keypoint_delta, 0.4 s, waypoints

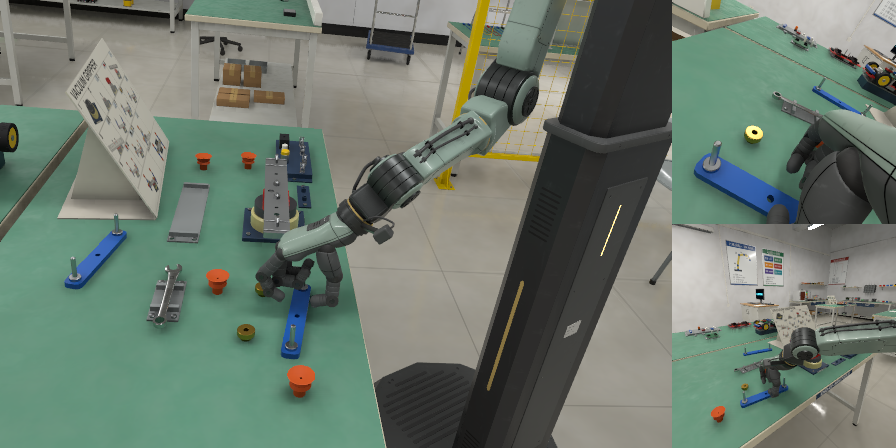R 3 603 804, -5 98 -17, -100 -4 6, 25, tips 22 26 129, 22 87 130, 8 52 89, -13 48 79. Base. Camera 1432, 6 48 87, 99 -11 0

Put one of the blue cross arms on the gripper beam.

R500531496503501498494500499t500500500m500500500r500500500
